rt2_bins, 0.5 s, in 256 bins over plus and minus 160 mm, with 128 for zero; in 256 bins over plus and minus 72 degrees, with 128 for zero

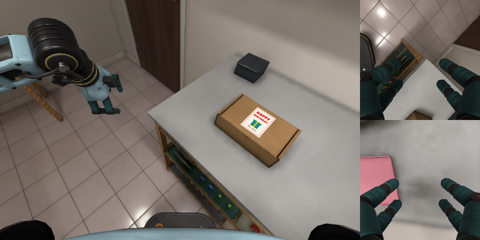R 206 -737 957, -8 -12 -99, 71 69 -14, 60, tips 19 -38 131, 19 38 131, -19 38 131, -19 -38 131. L 450 209 992, 34 0 -94, 94 0 34, 54, tips 19 35 131, 19 -35 131, -19 -35 131, -19 35 131. Base. Head 1 55. Camera 124 -1 1347, 58 1 -82, 1 -100 0

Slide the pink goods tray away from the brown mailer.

1 128 128 128 128 128 128 117 128 128 128 128 128 128 128 128 128 128 128 128 128 128 128 128 128 128 130 128 128 128 128 128 128 128 128 128 128 128 128 128 128 128 128 128
